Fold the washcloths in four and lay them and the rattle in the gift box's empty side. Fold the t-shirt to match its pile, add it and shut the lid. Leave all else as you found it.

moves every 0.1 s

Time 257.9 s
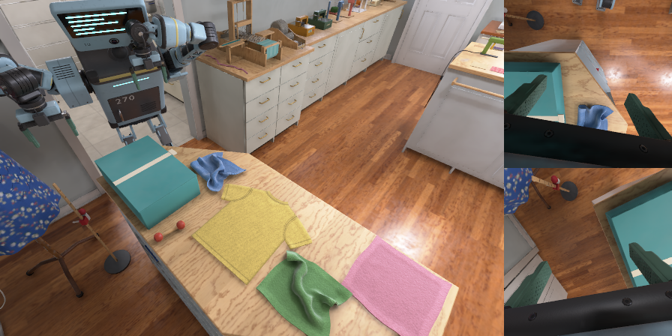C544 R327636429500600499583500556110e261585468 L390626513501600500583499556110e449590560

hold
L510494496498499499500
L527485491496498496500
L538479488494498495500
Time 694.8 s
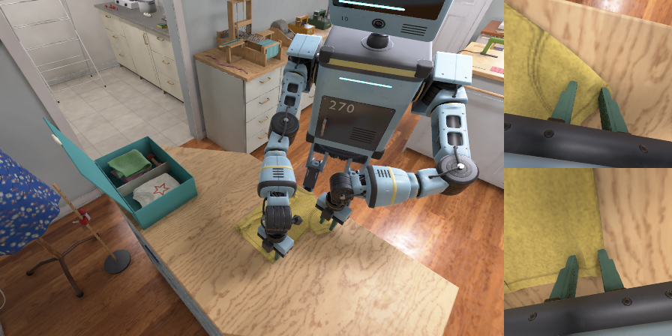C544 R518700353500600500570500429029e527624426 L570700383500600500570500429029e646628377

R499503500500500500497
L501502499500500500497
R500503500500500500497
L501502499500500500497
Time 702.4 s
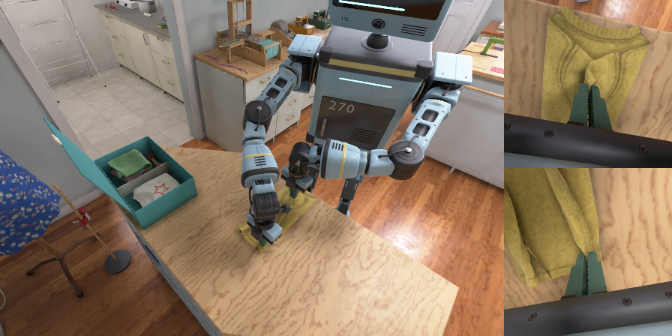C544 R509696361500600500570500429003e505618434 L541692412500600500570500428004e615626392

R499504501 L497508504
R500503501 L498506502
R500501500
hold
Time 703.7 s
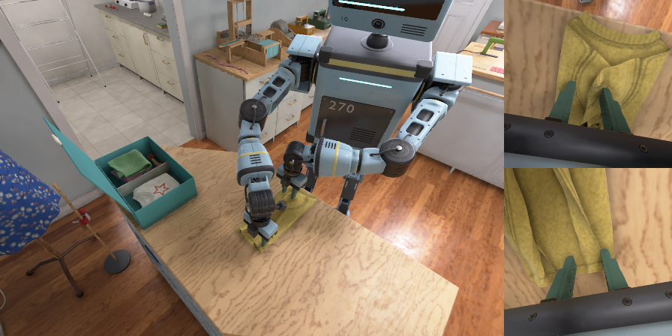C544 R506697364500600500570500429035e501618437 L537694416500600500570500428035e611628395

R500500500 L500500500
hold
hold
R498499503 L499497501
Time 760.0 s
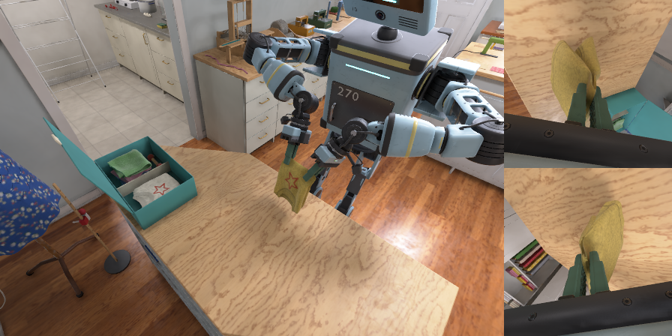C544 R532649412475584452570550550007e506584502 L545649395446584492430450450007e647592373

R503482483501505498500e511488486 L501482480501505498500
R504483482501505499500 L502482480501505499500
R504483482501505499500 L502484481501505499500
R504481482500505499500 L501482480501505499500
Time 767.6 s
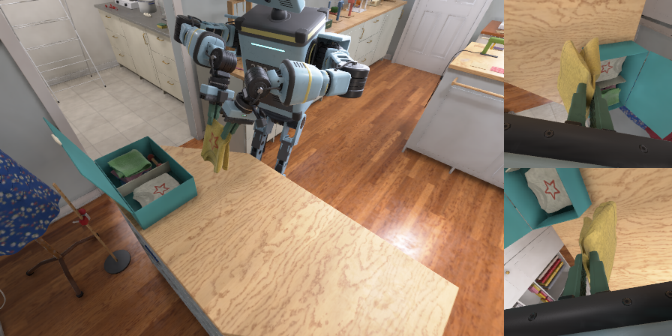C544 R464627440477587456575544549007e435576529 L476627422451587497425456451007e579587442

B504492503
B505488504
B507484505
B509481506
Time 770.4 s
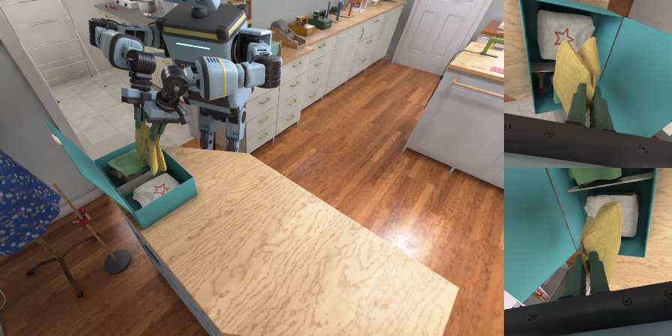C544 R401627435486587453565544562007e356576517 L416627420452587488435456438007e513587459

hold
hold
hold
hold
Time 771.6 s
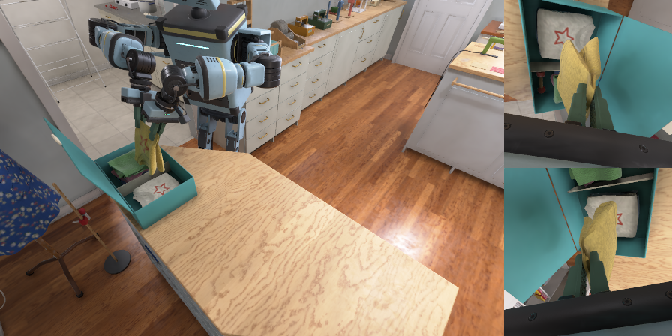C544 R400627436486587453565544562007e356576518 L416627420452587488435456438007e513587459

hold
hold
hold
hold
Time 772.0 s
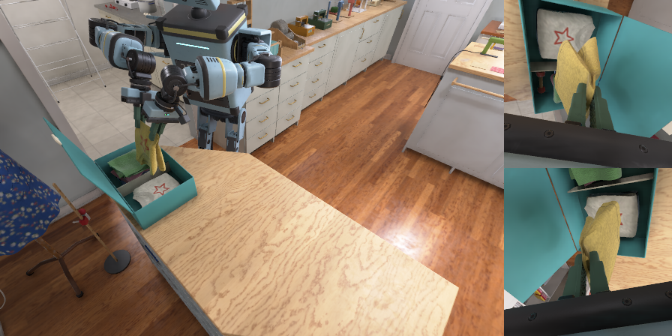C544 R400627436486587453565544562007e356576518 L416627420452587488435456438007e513587459

hold
hold
hold
hold
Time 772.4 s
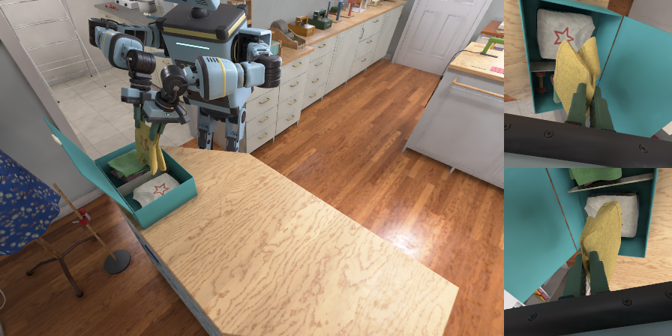C544 R400627436486587453565544562007e356576518 L416627420452587488435456438007e513587459

hold
hold
hold
hold
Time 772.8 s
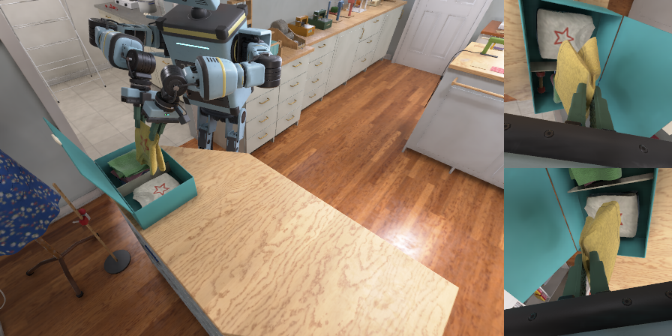C544 R400627436486587453565544562007e356576518 L416627420452587488435456438007e513587459

hold
hold
hold
hold
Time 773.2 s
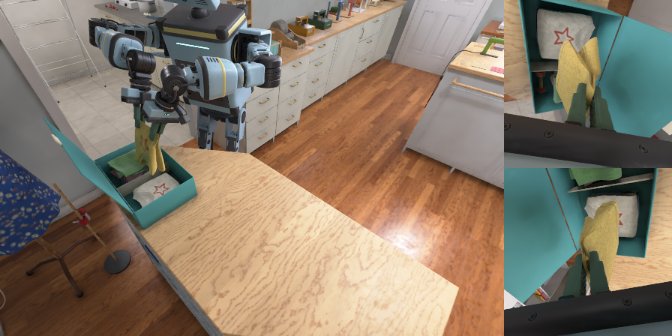C544 R400627436486587453565544562007e356576518 L416627420452587488435456438007e513587459

hold
hold
hold
hold
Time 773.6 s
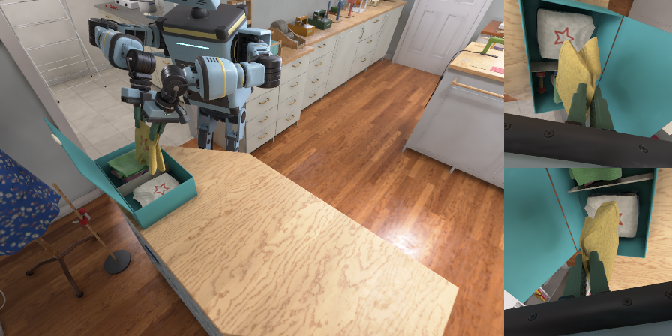C544 R400627436486587453565544562007e356576518 L416627420452587488435456438007e513587459

R499502498 L499502498
R498505495 L498505495
R497508491 L497508491
R496509489500501501500 L497509489500501500500
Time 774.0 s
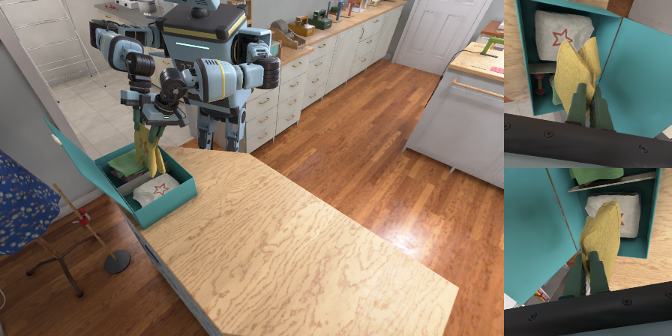C544 R400629433486587453565544562007e356577517 L415629418452587488435456438007e511588459

R496510489 L496509488
R497510489 L496509488499500501500
R496510489499500500500 L496509489499500501500
R496509489499501500500 L497509489
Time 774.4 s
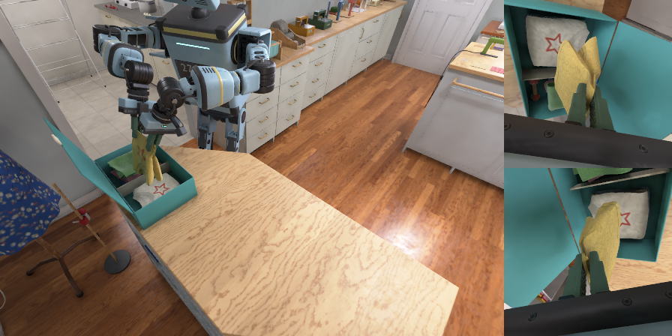C544 R398633428485587452565545561007e359581515 L413633413451587488435455439007e508591458

R495510489 L496510489500501500500
R494510490500500501500 L494510490
R493510491 L493510490
R492510492 L492510491499499501500
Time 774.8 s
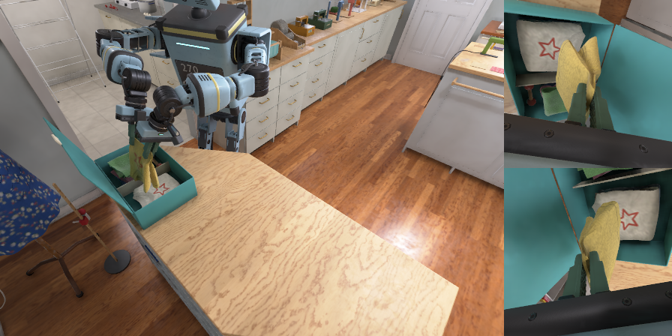C544 R395638424484586452565546561007e361585513 L411637408451587488434455440007e502594458

R491511492499500501500 L492510492
R492510492 L492510491
R492510492 L492511491499500500500
R491510491 L492510491
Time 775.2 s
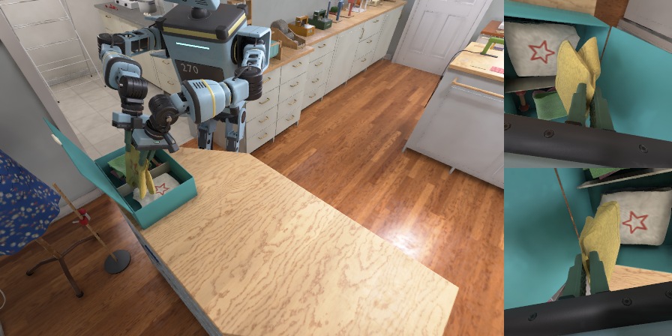C544 R392642421483586452565547560007e361588512 L407641405450586487435454440007e497597458

R491509491499500501500 L491509491499500501500
R491509491 L491509491499500502500
R491508491499500502500 L491508491
R491509491498500502500e503504499 L492509491499500501500
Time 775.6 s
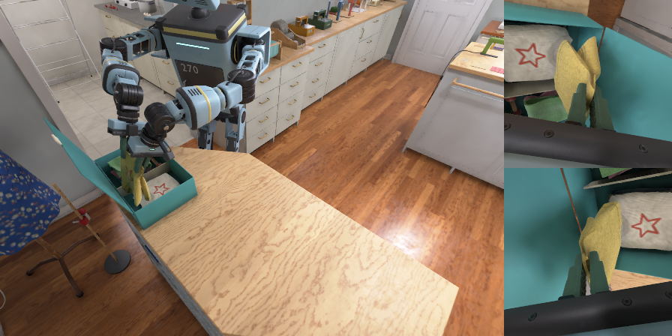C544 R388646417482585451564548560007e363592511 L403645401449585486436452441007e490600458

R493511493e502504499 L494511493
R495512496e502507499 L496513495499500500500e492504501
R497513498e502508499 L497513497e495504501
R499514499e502508500 L499513498e497506501
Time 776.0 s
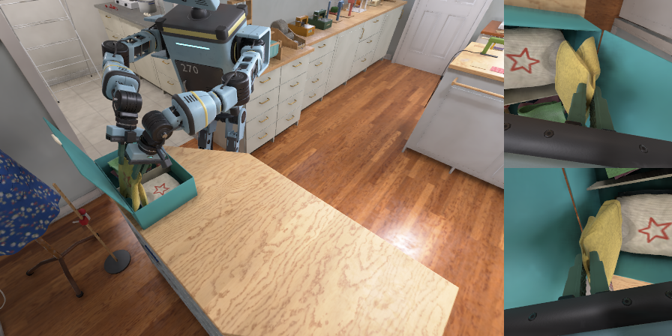C544 R385651414481584449564550559007e364594511 L400651399448584485436450441007e486603459

R500513500e501507500 L500513499e499507501
R499509499e501505500 L500509499e499504501
Le500502501
L500501500
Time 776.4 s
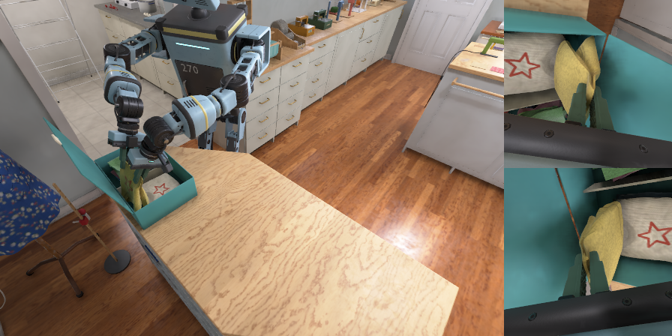C544 R385656413481584449564550559007e364597510 L400655398448584485436450441007e485605459

R500500501
hold
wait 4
L500500500
R500503500 L500503500
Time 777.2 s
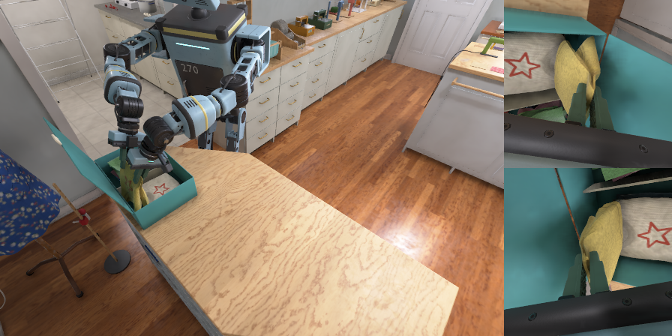C544 R385656414481584449564550559007e364597511 L400655398448584485436450441007e485605459

R500506500 L500506500
R500509500 L500509500
R501510502 L502509501
R505508505501500499500 L505508504
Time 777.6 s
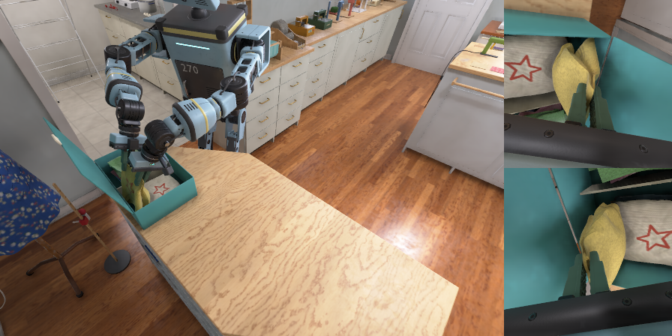C544 R385659414481584449564550559007e364599510 L400659399448584485436451441007e485607459

R507506508 L507505507501499499500
R508505509501500499500 L509505509
R509506509 L509505509501500499500
R509506509502500499500 L509506509502500499500
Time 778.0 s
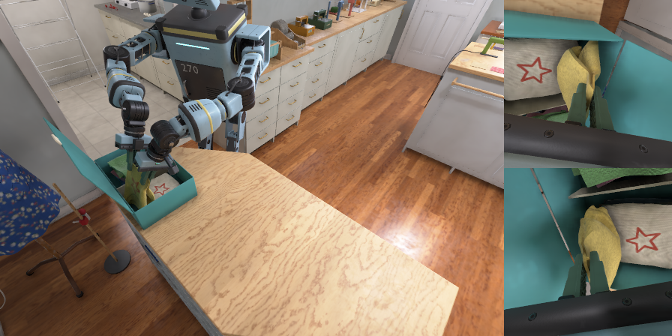C544 R388662417482585450565548559007e363599511 L404661402449585486436452440007e492607458

R508506509502500499500 L509506509502500499500
R508507508502500498500 L508508508501500498500
R508509508 L508508507501500498500
R507509508502500498500 L507508508502500499500
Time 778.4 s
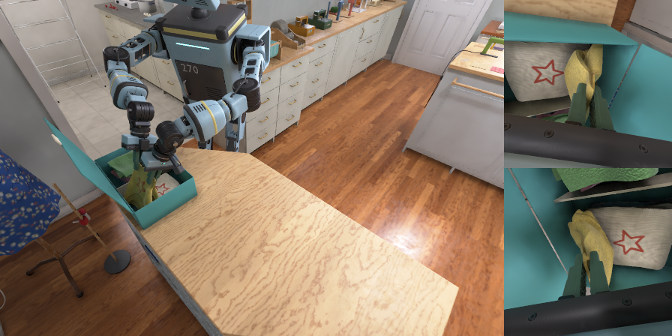C544 R392665421484586452566545560007e362600511 L407665406451587487435455440007e496608458

R507508508 L508509508502500499500e507499500
R508509508502500499500 L508509507502500498500
R507508508502500498500 L507507507502500498500
R507510508 L508510508502500498500
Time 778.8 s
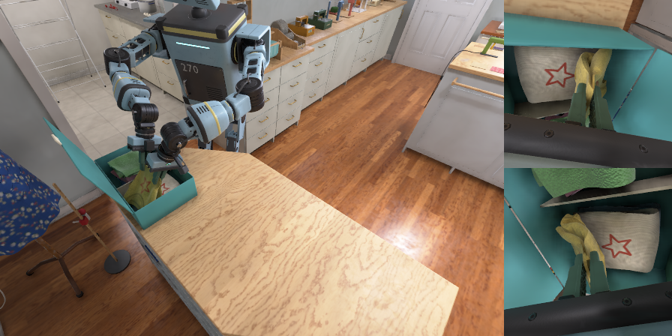C544 R396669424486588455567542561007e362602511 L411668409454588490433458438007e499608458

R507509507502500498500 L507508507502500498500
R507509507503500498500e500501500 L507508507502500498500
R507510507503500497500e500502500 L507510507503500497500
R507510507503499497500 L507510507503500497500
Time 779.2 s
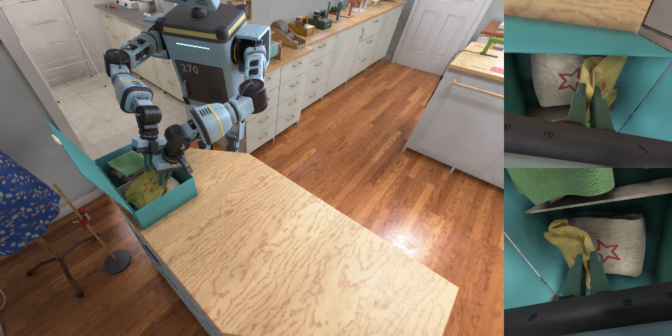C544 R399673427489590458568538563007e362603511 L414673412457590493432462437007e502609458

R507509507503499497500 L506509506503500497500
R506511507503500497500 L507511507503500497500
R507511507503500497500 L507510507503500497500
R507510507503500497500 L507510507503500497500
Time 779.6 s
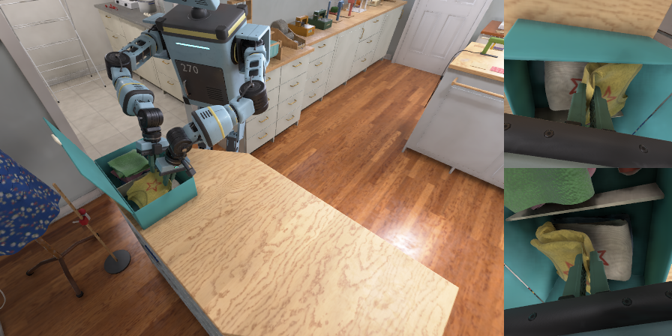C544 R402678430493592461569532564007e362606511 L417677415461592497430468436007e503611458

R507510507503500497500 L507511507503500497500
R506511506504500496500 L507511507504500496500
R506511506504500495500 L506510506505500495500
R505509505504500496500 L504508505504500496500
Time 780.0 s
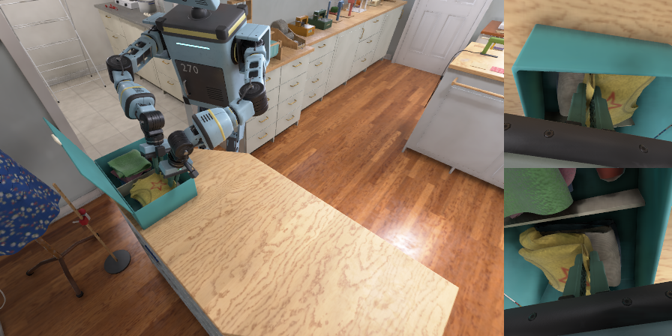C544 R405682433499594466571525566007e362610512 L420682418466594502429476434007e502612458

R503506504503500497500 L503506504503500497500
hold
L501501500
hold
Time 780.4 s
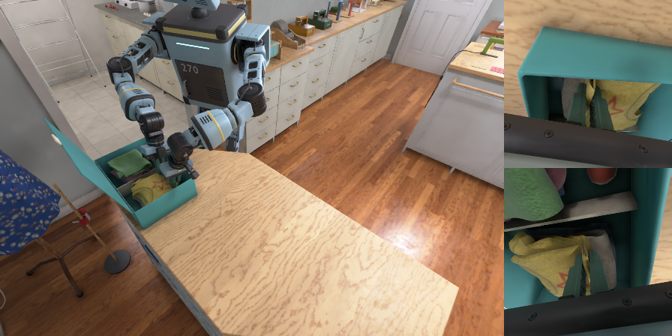C544 R406684434501595468572521566007e362611512 L421684419469595504428479434007e501613458

hold
hold
hold
hold
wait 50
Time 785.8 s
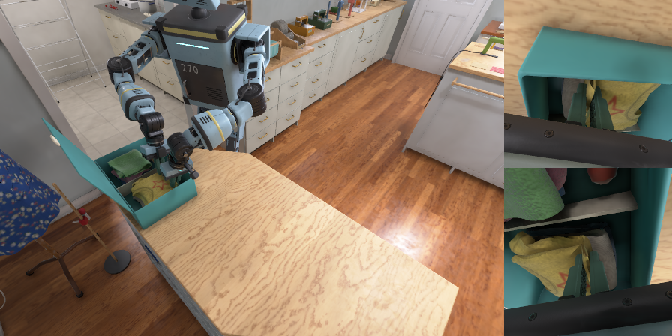C544 R406684434501595468572521566007e362611512 L421683419468595504428479434007e501613458

R499497499500500500500 L499497499499500500500
R497494497499500501500 L497493497498500501500
R494490495497500503500 L495489494497500503500e501493499
R493487493496500504500 L493487493497500504500e501492499
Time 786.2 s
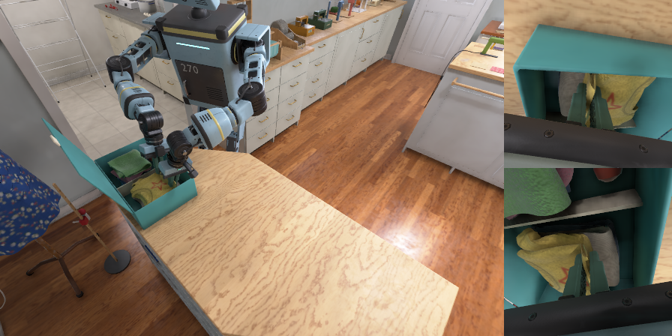C544 R404681433499594466571524566007e362609512 L419681417466594502429476434007e501612458

R492485492496500504500 L492486492496500504500
R492486492497500504500 L493487492496500504500
R492486493496500504500 L493485492496500504500
R493486493496500504500e501487499 L493485492496500504500
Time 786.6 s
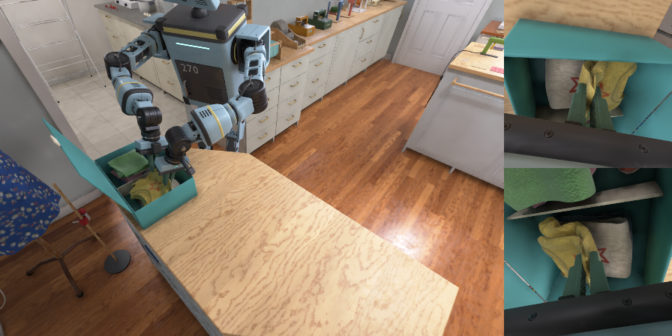C544 R401675429493592460569533564007e361605512 L416675414460592496430467436007e502609458

R492486493496500505500 L493485492496500504500
R493485492496500505500 L493486492496500504500
R492487492497500504500 L492487492497500504500
R491487491497500503500 L492487492497500504500
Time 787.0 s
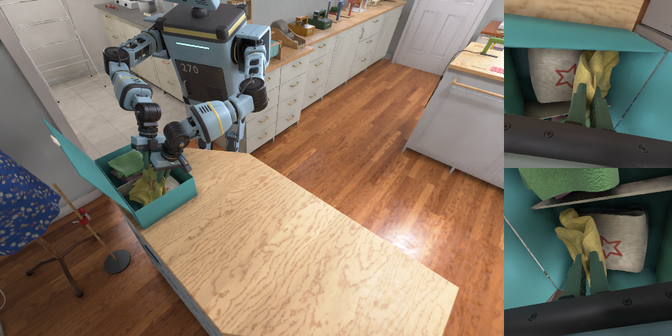C544 R397669426487589455567541562007e362600511 L413668411455589491433459438007e502608458

R491487491497500503500 L492487492497499503500
R492487492497500503500 L492487491497499503500
R492487492497500503500 L491487491497500503500
R491487491497500503500 L491487491497500503500
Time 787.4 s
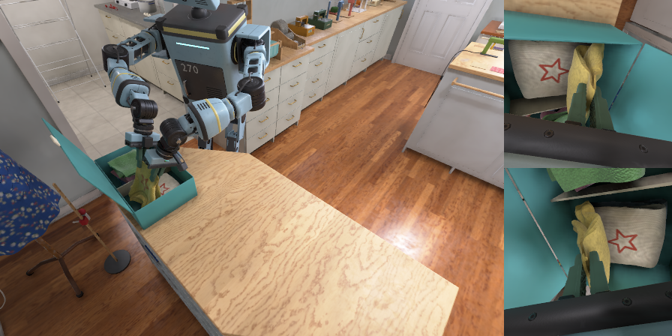C544 R394663422483586451565547560007e362598511 L409662407450586487435454440007e500607458

R491487491497500503500 L491487491497500503500
R491487492497500503500 L492487491497500503500
R491488491497500503500 L491488491497500503500
R490488490497501503500 L491489490496500503500
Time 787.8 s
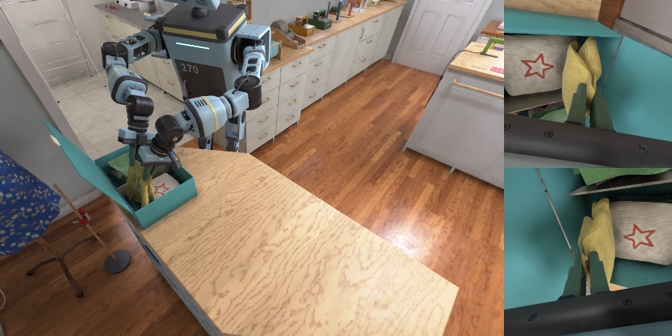C544 R390657418479583448563552558007e362596511 L405657403446583484437448442007e497606458

R490489490497500504500 L491490490496500503500
R490489490497500504500 L490489490497500504500e492496500
R490489490496500504500 L490489490497500504500
R491490490496500503500 L491490490496500503500
